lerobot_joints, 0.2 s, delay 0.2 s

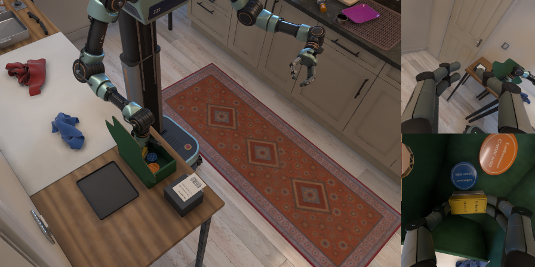R joints -12 25 99 22 -92 69, 331 -374 37, -10 -4 -99, 42 -91 0, 63, tips 0 -40 146, 12 40 146, -12 40 147. L joints 39 18 56 90 -82 33, 675 188 344, 33 -92 -22, -82 -39 42, 28, tips 0 23 145, 12 -22 147, -12 -22 147. Torso joints 921. Base. Camera 1044 -842 1281, -39 47 -80, 72 69 5
{"right_j1.pos": -11.9, "right_j2.pos": 24.8, "right_j3.pos": 98.9, "right_j4.pos": 22.2, "right_j5.pos": -92.0, "right_j6.pos": 68.8, "right_grip.pos": 50, "right_thumb_x.pos": 0.0, "right_thumb_y.pos": -40.4, "right_thumb_z.pos": 145.6, "right_index_x.pos": 11.5, "right_index_y.pos": 40.0, "right_index_z.pos": 146.4, "right_middle_x.pos": -11.5, "right_middle_y.pos": 39.8, "right_middle_z.pos": 146.6, "left_j1.pos": 39.2, "left_j2.pos": 18.4, "left_j3.pos": 55.6, "left_j4.pos": 90.4, "left_j5.pos": -82.3, "left_j6.pos": 33.5, "left_grip.pos": 22, "left_thumb_x.pos": 0.0, "left_thumb_y.pos": 23.0, "left_thumb_z.pos": 145.3, "left_index_x.pos": 11.5, "left_index_y.pos": -21.7, "left_index_z.pos": 146.6, "left_middle_x.pos": -11.5, "left_middle_y.pos": -21.7, "left_middle_z.pos": 146.6, "t1.pos": 920.6, "forward.pos": 0.0, "left.pos": 0.0, "turn_left.pos": 0.0}

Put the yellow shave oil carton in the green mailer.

{"right_j1.pos": -11.9, "right_j2.pos": 24.7, "right_j3.pos": 98.8, "right_j4.pos": 22.0, "right_j5.pos": -91.8, "right_j6.pos": 68.7, "right_grip.pos": 59, "right_thumb_x.pos": 0.0, "right_thumb_y.pos": -46.2, "right_thumb_z.pos": 145.7, "right_index_x.pos": 11.5, "right_index_y.pos": 45.2, "right_index_z.pos": 146.4, "right_middle_x.pos": -11.5, "right_middle_y.pos": 45.2, "right_middle_z.pos": 146.7, "left_j1.pos": 39.2, "left_j2.pos": 18.5, "left_j3.pos": 55.6, "left_j4.pos": 90.5, "left_j5.pos": -82.3, "left_j6.pos": 33.5, "left_grip.pos": 22, "left_thumb_x.pos": 0.0, "left_thumb_y.pos": 22.6, "left_thumb_z.pos": 146.0, "left_index_x.pos": 11.5, "left_index_y.pos": -21.8, "left_index_z.pos": 147.0, "left_middle_x.pos": -11.5, "left_middle_y.pos": -21.8, "left_middle_z.pos": 147.0, "t1.pos": 920.7, "forward.pos": 0.0, "left.pos": 0.1, "turn_left.pos": 0.0}
